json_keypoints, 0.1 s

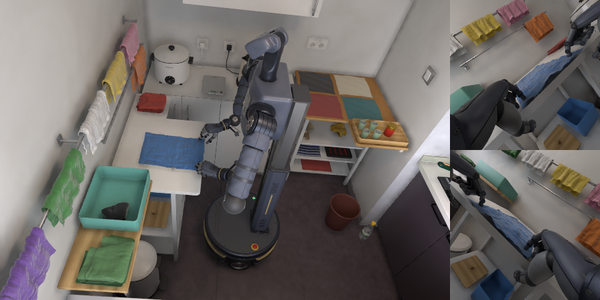R 314 -152 -6, 52 25 -81, 73 36 58, 32, tips 15 15 125, 15 80 126, 6 44 74, -10 40 66, -21 39 60. L 310 79 -6, 53 -24 -81, -75 33 -58, 32, tips 15 -15 125, 14 -80 126, 6 -43 74, -10 -40 66, -21 -39 60. Base. Camera 257 1202 1370, -4 -69 -73, -99 -4 9
{"right": {"points": [251.5, -182.4, 91.3, 295.1, -161.3, -21.5, 333.3, -142.7, 8.8], "thumb": [14.9, 14.7, 124.7], "index": [14.9, 79.9, 125.6], "middle": [6.4, 43.7, 74.1], "ring": [-9.8, 40.1, 65.9], "little": [-21.4, 39.3, 59.6]}, "left": {"points": [246.3, 107.8, 91.2, 290.8, 87.6, -21.4, 329.2, 70.8, 8.6], "thumb": [14.8, -15.4, 124.6], "index": [14.3, -80.4, 125.8], "middle": [6.4, -43.5, 74.0], "ring": [-9.8, -40.3, 66.3], "little": [-21.5, -38.9, 59.8]}, "base": [0.0, 0.0, 0.000]}

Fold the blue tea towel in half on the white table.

{"right": {"points": [245.1, -181.9, 90.2, 288.2, -160.8, -22.7, 325.6, -142.6, 6.4], "thumb": [14.9, 14.8, 124.7], "index": [14.8, 76.5, 125.1], "middle": [6.4, 43.7, 74.2], "ring": [-9.8, 40.2, 66.0], "little": [-21.2, 39.4, 59.2]}, "left": {"points": [239.5, 107.9, 90.5, 284.1, 87.7, -21.9, 321.3, 71.4, 6.8], "thumb": [14.9, -15.4, 124.6], "index": [15.3, -75.8, 125.8], "middle": [6.4, -43.4, 74.0], "ring": [-9.8, -40.4, 65.8], "little": [-21.4, -38.9, 59.7]}}
